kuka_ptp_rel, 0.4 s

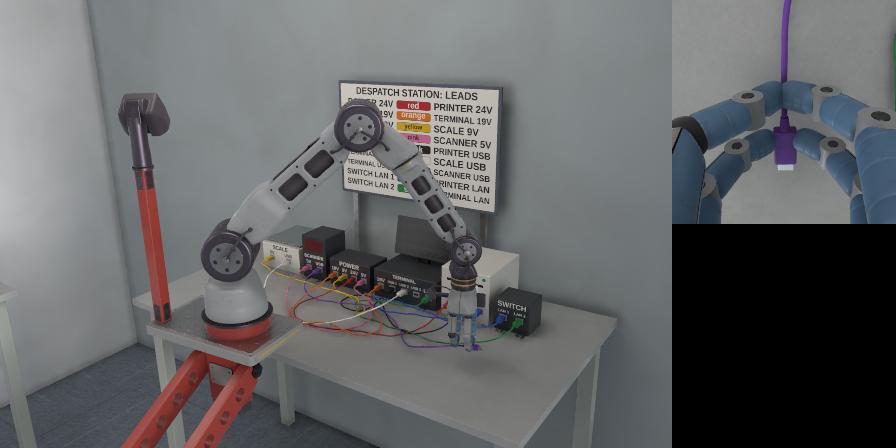R joints 60 42 105 -1 32 -71, 542 -479 863, 0 -1 -100, 98 20 0, 0, tips 18 -5 144, 18 5 143, -18 14 146, -18 -13 146. Torso joints 441. Base. Camera -838 -1025 1661, 80 52 -31, 54 -84 -4

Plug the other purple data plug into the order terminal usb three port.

PTP_REL {A1 -10.65, A2 -5.10, A3 8.15, A4 0.24, A5 -2.99, A6 -15.80}
